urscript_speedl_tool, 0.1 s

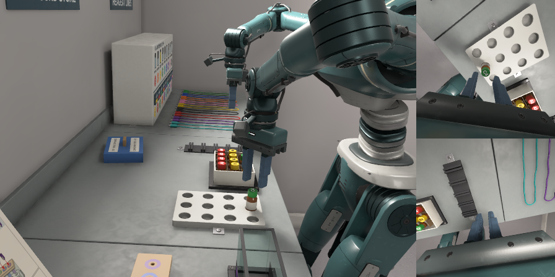R 93 288 1207, 1 100 0, 3 0 100, 13. L 119 341 745, 0 100 0, -69 0 72, 34. Base. Camera 426, 2 32 95, 100 -5 0

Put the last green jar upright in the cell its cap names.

speedl(in_tool([0.000, 0.000, 0.000, 0.00, 0.00, 0.00]), a=5) # right
rq_move(224) # right
speedl(in_tool([0.000, 0.000, 0.000, 0.00, 0.00, 0.00]), a=5) # left
rq_move(177) # left
set_base([0.000, 0.000, 0.00])
